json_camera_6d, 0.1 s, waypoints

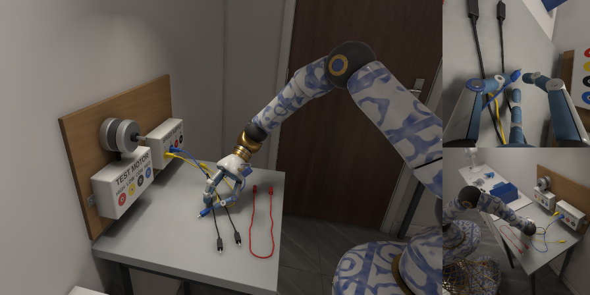R -28 154 765, -54 82 -18, -84 -52 16, 26, tips 0 -21 147, 18 10 147, -18 11 147. Camera 505, 2 -90 -43
{"arm": {"position": [-0.028, 0.154, 0.765], "rotation": [-0.037, -0.243, -0.969, -0.839, -0.519, 0.162], "gripper": 0.026, "thumb": [0.000, -0.021, 0.147], "index": [0.018, 0.010, 0.147], "middle": [-0.018, 0.011, 0.147]}}

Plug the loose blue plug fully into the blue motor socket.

{"arm": {"position": [-0.039, 0.163, 0.758], "rotation": [-0.022, -0.247, -0.969, -0.842, -0.518, 0.151], "gripper": 0.026, "thumb": [0.000, -0.022, 0.147], "index": [0.018, 0.010, 0.147], "middle": [-0.018, 0.011, 0.147]}}
